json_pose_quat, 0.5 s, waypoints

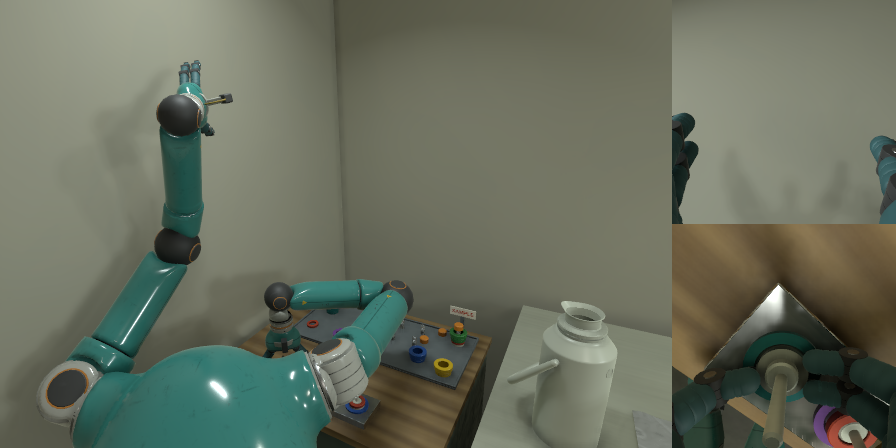R 372 -123 25, -1 0 -100, 12 -99 -1, 28, tips 0 -25 130, 12 20 131, -12 20 131. L 461 10 731, 100 2 8, 8 -12 -99, 126, tips 0 75 145, 12 -74 147, -12 -74 147. Base. Camera -547 -184 756, 94 -9 -33, -11 -99 -5
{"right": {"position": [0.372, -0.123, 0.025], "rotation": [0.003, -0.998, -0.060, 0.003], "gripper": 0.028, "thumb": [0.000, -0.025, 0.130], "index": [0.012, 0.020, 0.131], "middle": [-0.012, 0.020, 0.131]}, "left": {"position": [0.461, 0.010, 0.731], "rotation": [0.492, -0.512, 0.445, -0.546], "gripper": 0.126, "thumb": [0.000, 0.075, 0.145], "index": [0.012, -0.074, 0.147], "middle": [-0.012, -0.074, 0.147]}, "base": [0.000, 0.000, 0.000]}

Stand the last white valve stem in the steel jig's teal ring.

{"right": {"position": [0.374, -0.124, 0.036], "rotation": [0.002, -0.998, -0.060, 0.003], "gripper": 0.038, "thumb": [0.000, -0.030, 0.130], "index": [0.012, 0.026, 0.131], "middle": [-0.012, 0.026, 0.131]}, "left": {"position": [0.461, 0.009, 0.731]}}
